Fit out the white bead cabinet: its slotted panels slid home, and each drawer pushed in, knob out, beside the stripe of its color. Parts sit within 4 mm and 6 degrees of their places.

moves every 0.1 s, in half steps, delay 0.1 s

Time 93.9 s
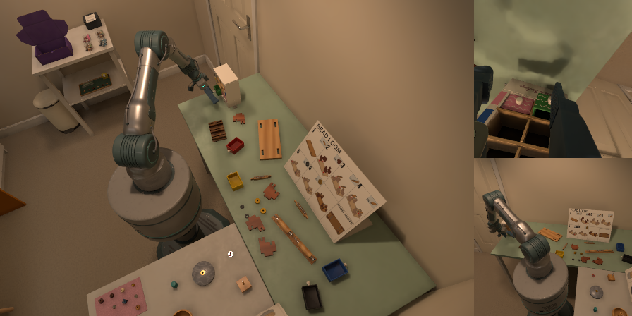C556 R436782555531594513457502590090e407650483

R530498511
R522496509
R512496504503500499500
hold
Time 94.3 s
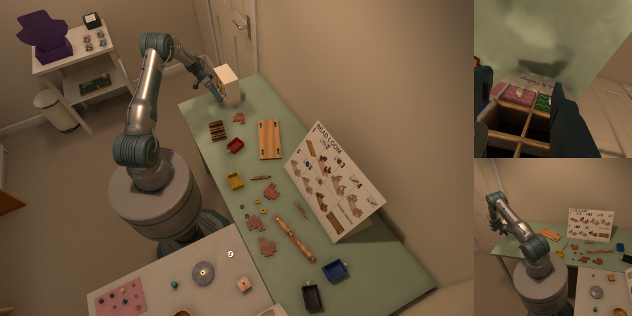C556 R443782558531594513457502590090e410652484

hold
R505496498
hold
R497488487498502499483
R483474467
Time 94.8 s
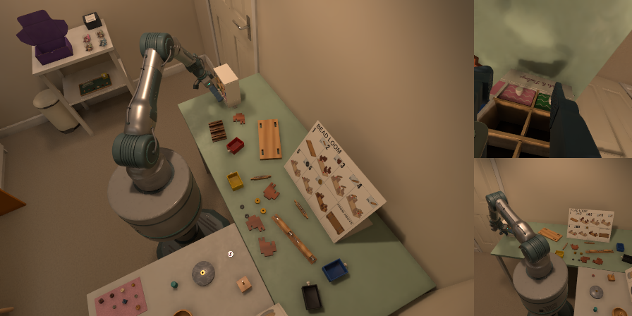C556 R443782559531594514457501590090e410652484

R481454439493506501500
R494436412489510504500
R513428398485512504500
R521428391483512503500
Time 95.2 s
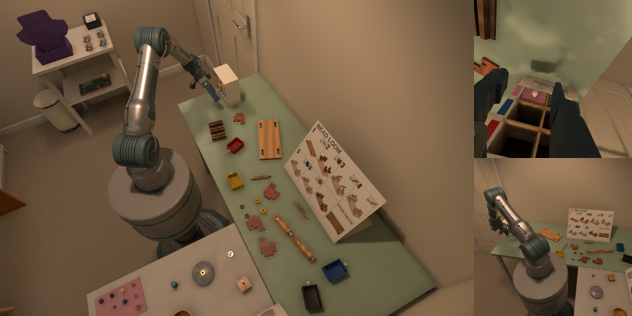C556 R440776551531594510459504591073e409642479

R526438391482512505500
R536446391482512506500
R554458397482514506500
R568470404484514507500
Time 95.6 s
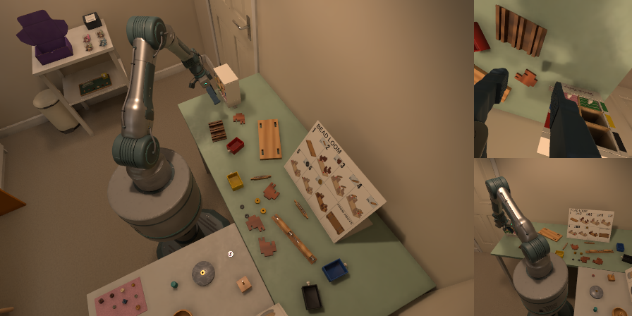C556 R445763530529596498466512593073e412628468

R583484411485514507500
R593494417487512508500
R600502422489512509500
R602508423489512507500
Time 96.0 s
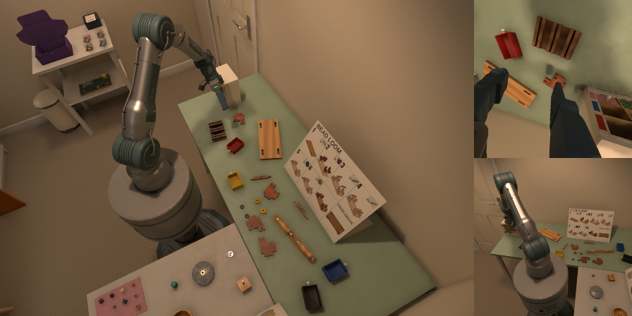C556 R459758512524596486474520594073e422624461

R599510421491512508500
R595508418492512508500
R592508414494512509500
R587510409494512509500
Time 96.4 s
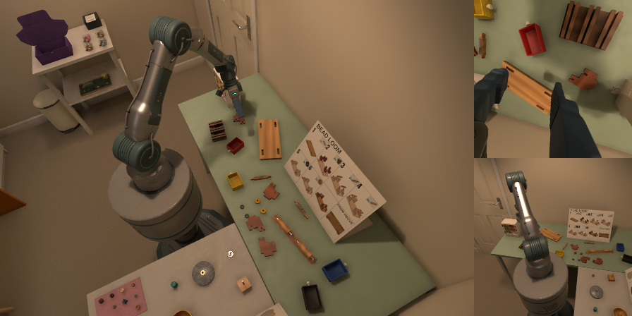C556 R481760495515596478481525595073e436626456

R581510405494510509500
R578508403494510509500
R572508399496512510500
R569510395496512512500
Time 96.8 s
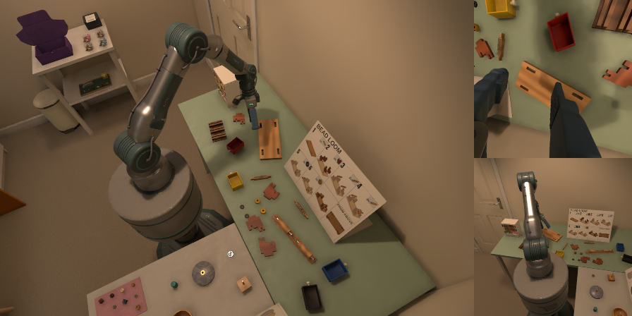C556 R498763476506596474486527595073e449629448

R563510393496512512500
R558510392499512512500
R550510388499512512500
R546508385501510512500
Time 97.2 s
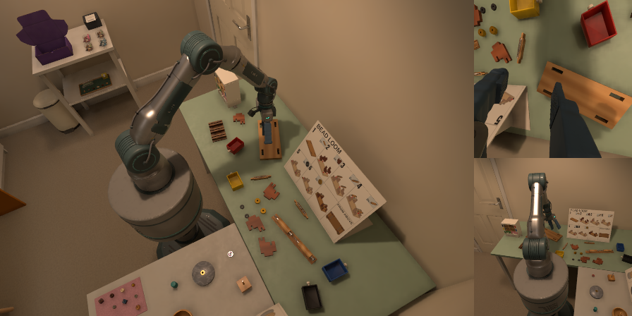C556 R510765458496596472491527596073e461632437

R541508384502510510500
R536508383502510510500
R530510380502512512500
R527510382504510512500
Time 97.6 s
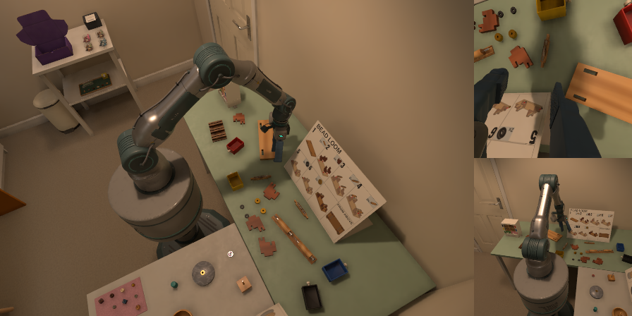C556 R520767435486596474496525597073e471635424

R529510381508508510500
R531512383510506508500
R540512386512504503500
R550516391514498501500
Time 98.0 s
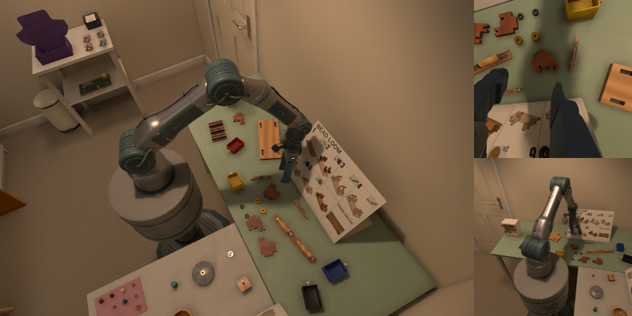C556 R527770408476595482501519598073e478638408

R560516396514494497500
R568516401516490493500
R574516404516486490500
R576516404516484486500
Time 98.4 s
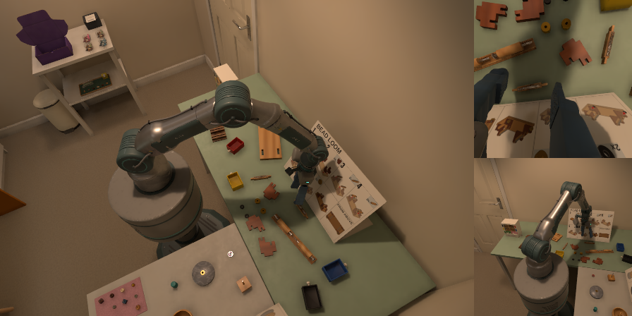C556 R537774390476596490499510599073e484646392

R573514402513484484500
R569512399511482483500
R563510394510480481500
R557508391509482479500
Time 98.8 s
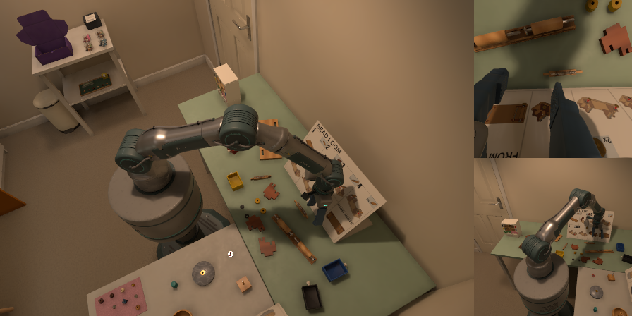C556 R554778367486599500487498599073e487656378

R552506387508482479500
R546504385504482480500
R539502382503480480500
R533502380500480479500
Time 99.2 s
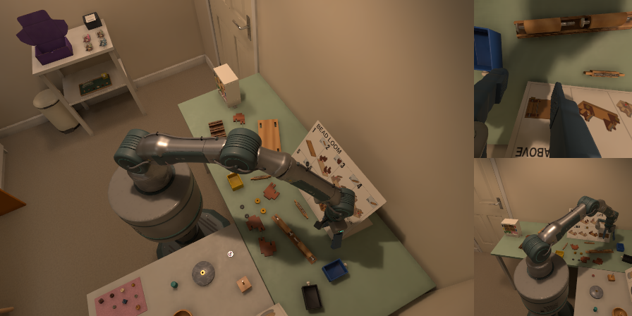C556 R565780345498600505474495596073e488665364

R525500386500482479500
R517500400498486482500
R509496428497490486500
R503496467
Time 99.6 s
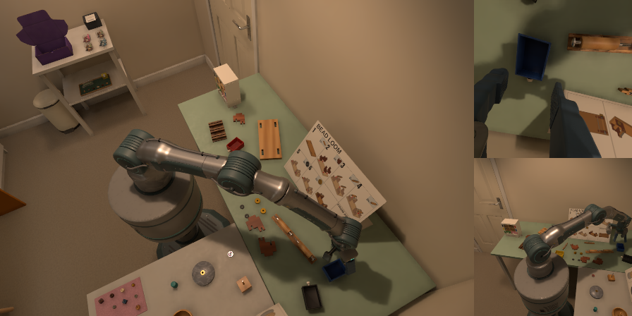C556 R571781322510599506461498592073e485674352

R501496494
hold
hold
hold
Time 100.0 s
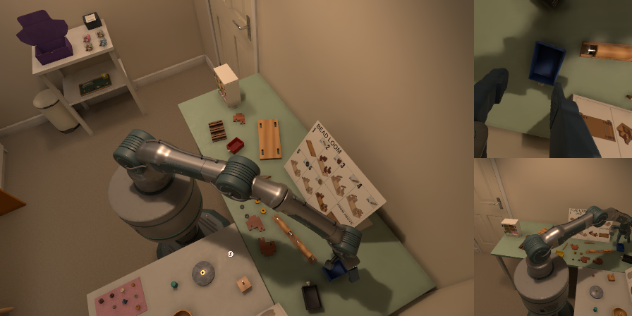C556 R572781318513599505459500591073e485675350

hold
R495496502
R492496503
hold
hold
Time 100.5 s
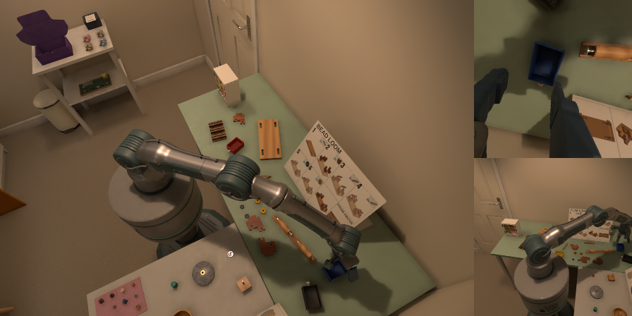C556 R571781318513599505460500591073e484674350

hold
R498518505501500503500
R500540509499500506500
R500552509499500506500
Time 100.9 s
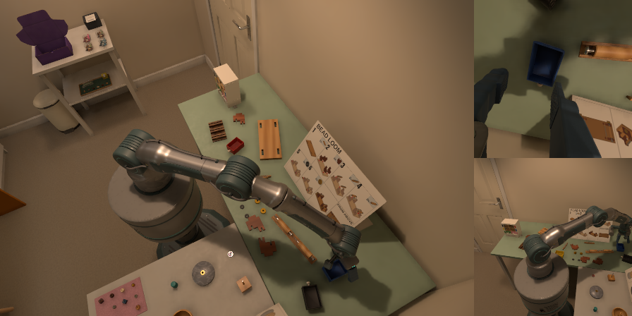C556 R571783319512599506460500591073e485675350

R502544505
R498532499
R497524497500500500500
R498512495
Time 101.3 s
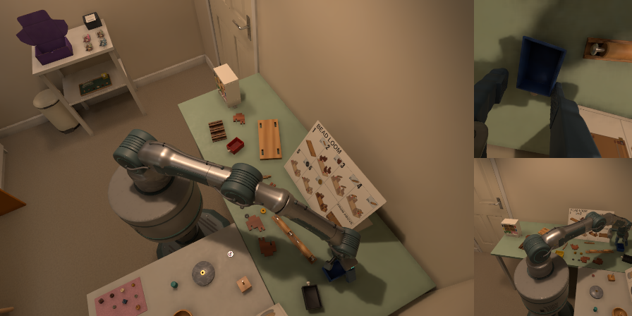C556 R572792319509599505460499591073e486686351

hold
hold
R497494501500500500460
R497496501500500500460
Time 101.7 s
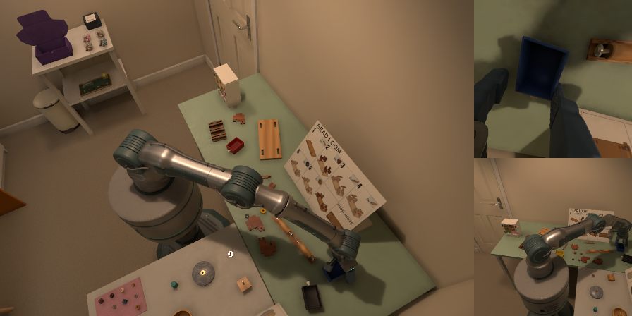C556 R572794319509599505460499591073e486690350

R495496502500500500460
R495498502500500500460
R496492500501500498490
R498468499501500498490
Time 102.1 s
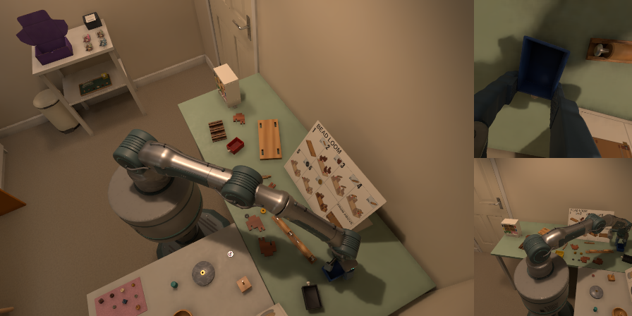C556 R572793319509599505460499591056e486690351

R496440498500500500490
R496412500
R493408501
R496434500
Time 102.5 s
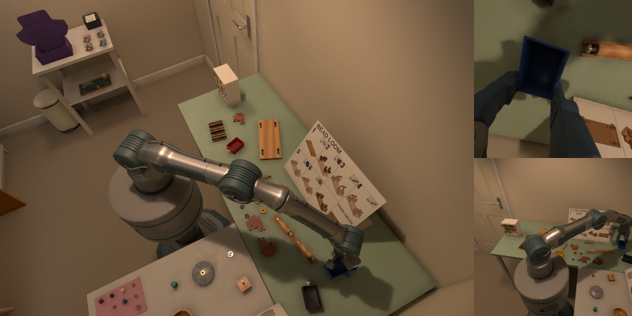C556 R572781318509599505460499591056e486681351

R496472500
hold
hold
hold
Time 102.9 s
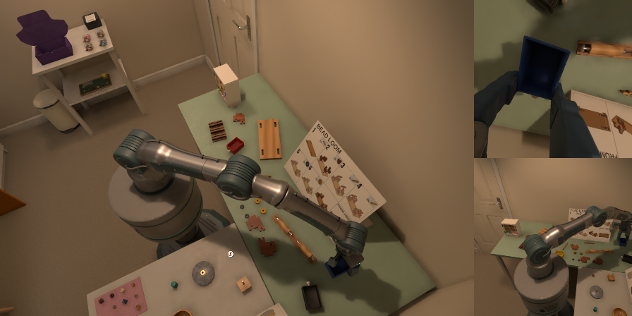C556 R572776318509599505460499591056e485676351

hold
hold
hold
R487494540502486505500
R475490581504474511500
